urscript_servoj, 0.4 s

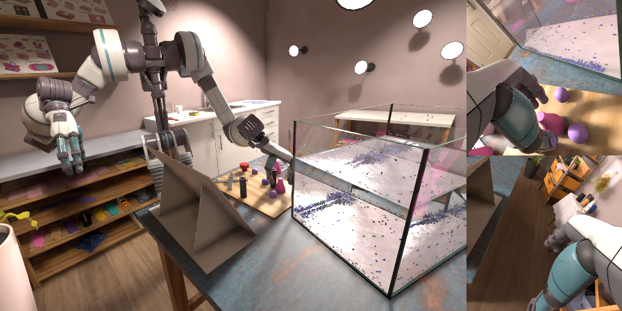R joints -3 44 14 140 38 -87 25, 447 -362 251, 0 0 -100, 100 0 0, 119, tips 21 -14 152, 30 130 154, 6 130 155. L joints 25 20 -17 101 -12 -99 71, 650 314 64, 0 0 -100, -51 -86 0, 55, tips 21 -21 153, 30 -96 155, 6 -96 155. Torso joints 554. Camera 1262 -199 470, -84 42 -34, 47 88 -7
servoj([-0.0445, 0.7729, 0.2382, 2.4467, 0.6665, -1.5174, 0.4435]) # right
rq_move(0) # right
set_thumb([0.021, -0.014, 0.152]) # right
set_index([0.030, 0.130, 0.154]) # right
set_middle([0.006, 0.130, 0.155]) # right
servoj([0.4416, 0.3469, -0.2988, 1.7605, -0.2179, -1.7296, 1.2435]) # left
rq_move(137) # left
set_thumb([0.021, -0.021, 0.153]) # left
set_index([0.030, -0.096, 0.155]) # left
set_middle([0.006, -0.096, 0.155]) # left
set_torso([0.554])

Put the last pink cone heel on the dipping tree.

servoj([0.4230, 0.3384, -0.3019, 1.7184, -0.2283, -1.6766, 1.2628]) # left
rq_move(165) # left
set_thumb([0.022, -0.028, 0.153]) # left
set_index([0.030, -0.089, 0.155]) # left
set_middle([0.006, -0.089, 0.155]) # left
